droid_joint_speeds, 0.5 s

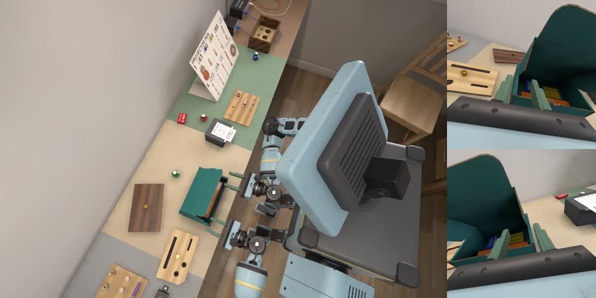R joints 57 15 -107 118 -37 -109 99, 361 -15 129, 98 1 -22, 0 -100 -4, 49. L joints 41 54 -90 135 -47 -82 100, 362 199 126, 96 -3 -26, -1 -100 7, 38. Torso joints 500. Base. Camera 324 229 1098, 11 -36 -93, -93 -37 3

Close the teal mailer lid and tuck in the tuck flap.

[0.06, 0.10, 0.13, 0.35, 0.15, 0.21, -0.75, 0.55, 0.37, 0.56, -0.02, 0.24, 0.66, 0.75, -0.42, 1.00, 0.000, 0.000, 0.000, 0.000]
